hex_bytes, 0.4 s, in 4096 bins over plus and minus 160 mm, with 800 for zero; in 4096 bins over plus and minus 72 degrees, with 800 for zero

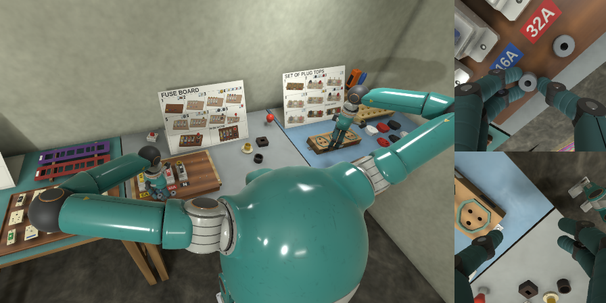R 516 684 752, 1 100 1, -37 1 -93, 63, tips 0 -40 145, 12 39 147, -12 40 147. L -219 809 514, 0 100 1, 87 0 -50, 13, tips 0 15 146, 12 -17 147, -12 -13 146. Base. Camera 856, 4 72 69, 100 -6 0

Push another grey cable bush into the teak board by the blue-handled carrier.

8008008008008008007FC80080080080080080080080080080583776D800800800BAC80089880780077E80380077580F800800800
